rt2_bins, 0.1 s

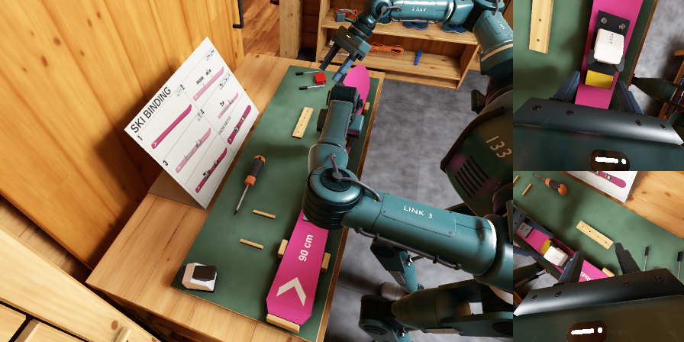R 473 -328 163, 44 47 -76, 73 -69 0, 58. L 399 -141 71, 1 -33 -94, -100 -3 0, 66. Base. Camera 338 536 745, 28 -57 -77, -93 -36 -7

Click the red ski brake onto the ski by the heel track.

0 130 124 126 128 128 114 113 130 141 132 126 126 140 102 128 128 128
